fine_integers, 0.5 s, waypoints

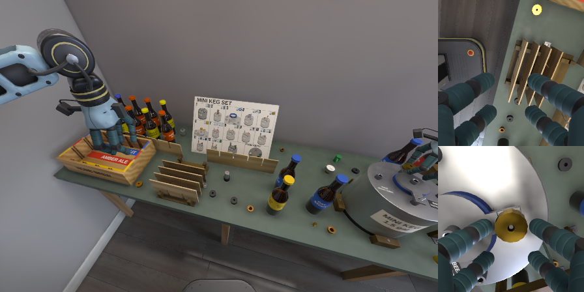R 443 -664 952, 0 -1 -100, 78 -62 1, 34, tips 19 -25 131, 19 25 131, -19 25 131, -19 -25 131. L 438 262 1072, 0 0 -100, 100 0 0, 30, tips 18 23 131, 19 -23 131, -19 -23 131, -19 23 131. Base. Head 0 45. Camera 135 -1 1370, 70 0 -71, 0 -100 0
44283,-66434,95249,28203,13633,0,3403,1856,-2519,13149,1857,2504,13111,-1857,2550,13110,-1857,-2546,13100,43828,26197,107194,22164,22245,23,3035,1836,2310,13075,1857,-2345,13112,-1857,-2256,13112,-1857,2261,13092,0,0,0,-10,7861

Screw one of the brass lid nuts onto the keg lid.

44307,-66293,95131,28252,13645,20,3259,1856,-2356,13000,1857,2282,12963,-1857,2274,12960,-1857,-2271,12951,43838,26200,107188,22156,22236,15,3103,1837,2331,13080,1857,-2346,13106,-1857,-2292,13120,-1857,2349,13120,-12,17,-2,-12,7860
